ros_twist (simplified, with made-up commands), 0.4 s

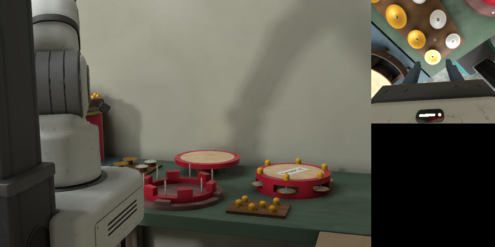R 457 171 76, 0 0 -100, -64 -77 0, 57. Base. Camera -736 -436 397, 95 25 -16, 25 -97 -2

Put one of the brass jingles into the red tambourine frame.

twist: {linear: {x: 0.002, y: 0.008, z: -0.010}, angular: {x: 0.00, y: 0.00, z: 0.00}}
gripper: {position: 0.057}
cmd_vel: {linear: {x: 0.000, y: 0.000}, angular: {z: 0.000}}
